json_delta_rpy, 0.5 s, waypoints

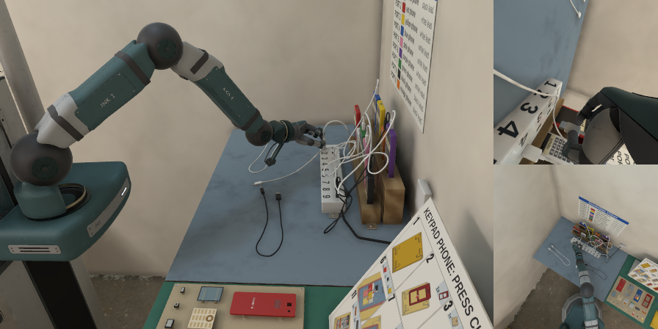R 650 447 93, 91 1 -42, 3 100 9, 3, tips 18 34 107, 18 59 108, 6 45 63. Base. Camera 611 -655 606, -17 87 -46, 99 13 -11

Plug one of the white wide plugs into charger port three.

{"arm": {"position": {"x": 25.3, "y": -2.1, "z": -25.9}, "rotation": {"roll": -1.1, "pitch": -1.7, "yaw": -0.8}, "grip": 0.00, "thumb": {"thumb_x": 1.5, "thumb_y": 19.1, "thumb_z": -11.4}, "index": {"index_x": 4.2, "index_y": -18.0, "index_z": -11.4}, "middle": {"middle_x": 0.0, "middle_y": -0.7, "middle_z": -0.1}}}
